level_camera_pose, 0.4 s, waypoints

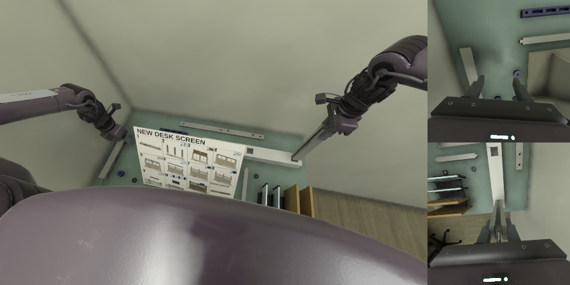R 388 493 307, 0 100 -1, 20 1 98, 30. L -414 665 368, 10 99 -2, 92 -10 -38, 64. Base. Camera 770, 0 88 48, 100 0 0
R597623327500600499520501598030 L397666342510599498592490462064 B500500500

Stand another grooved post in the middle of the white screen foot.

R597623327500600499520501598000 L379675333500600500598500480064
